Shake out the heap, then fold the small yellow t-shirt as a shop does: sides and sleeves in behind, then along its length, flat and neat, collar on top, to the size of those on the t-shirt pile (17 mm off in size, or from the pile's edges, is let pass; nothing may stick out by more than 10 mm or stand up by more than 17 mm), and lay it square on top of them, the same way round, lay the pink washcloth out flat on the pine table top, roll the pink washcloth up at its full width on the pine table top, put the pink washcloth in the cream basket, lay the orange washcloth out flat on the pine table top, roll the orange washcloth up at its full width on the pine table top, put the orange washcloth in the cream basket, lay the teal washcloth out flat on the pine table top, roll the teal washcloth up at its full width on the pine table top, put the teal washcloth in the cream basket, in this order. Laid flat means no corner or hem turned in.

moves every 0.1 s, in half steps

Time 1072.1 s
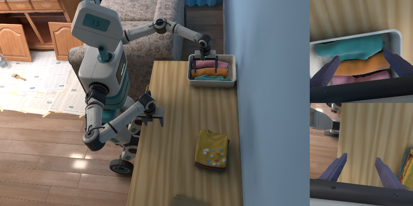C553 R462826458502599514599500487080e400769405 L546848573505600498401505513124e477775610

L497450512499500498500
L497452517499500498500
L501456522497500500500
L501458526497500500500e489476515
L501462526
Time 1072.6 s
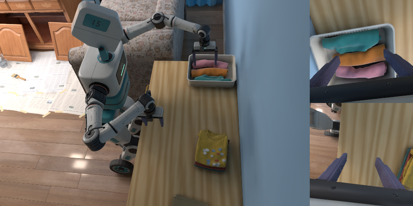C553 R462826458502599514599500487080e400769405 L545836579506600496401507513124e474768615

L500466527499500498500
L502474523
L501484519
L501492509
hold
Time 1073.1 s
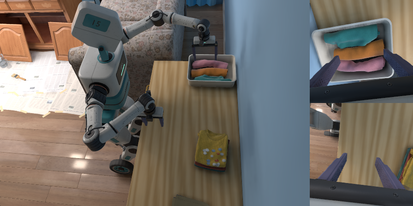C553 R462826458502599514599500487080e400769405 L546830583507600496401507513124e473766618

hold
hold
L487496502
L473492504
L459488505497500500500
L447486506
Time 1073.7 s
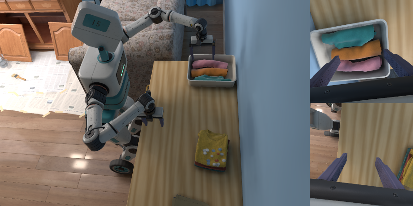C553 R462826458502599514599500487080e400769405 L540829584507600495401508514124e470763624

L437484508497500502500
L430484508497500502500
L427486508497500502500
L425490509
L425494509497500502500e462490550
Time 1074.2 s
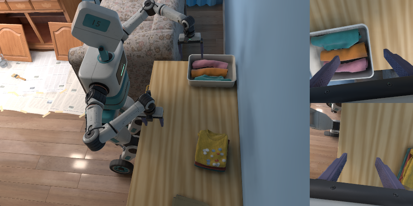C553 R462826458502599514599500487080e400769405 L522825586507599493401508513124e460760640

L426498506
L427500505495500503500
L426502503496500505500
L425500502
L426500499498500504500
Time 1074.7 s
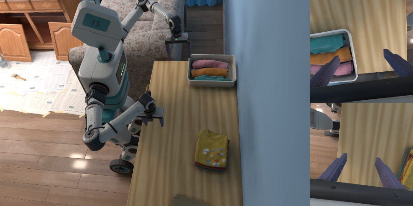C553 R462826458502599514599500487080e400769405 L501825588506599490401507513124e450760653

L430500498495500503500e467504529
L438500500
L453500499
L467500499500502503500
L482500498
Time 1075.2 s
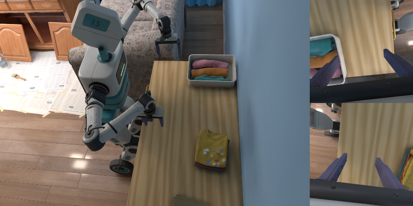C553 R462826458502599514599500487080e400769405 L487825588505599488401506513124e443762659

L494500499
hold
hold
hold
hold
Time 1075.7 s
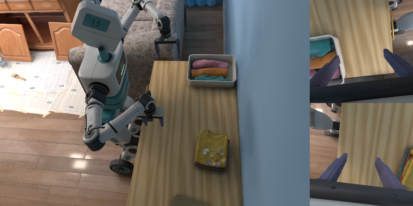C553 R462826458502599514599500487080e400769405 L486825587504599488401505513124e443762659

hold
hold
hold
hold
hold
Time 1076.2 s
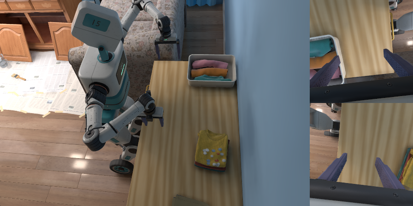C553 R462826458502599514599500487080e400769405 L486825587504599488401505514124e443762659

hold
hold
hold
hold
hold
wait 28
done
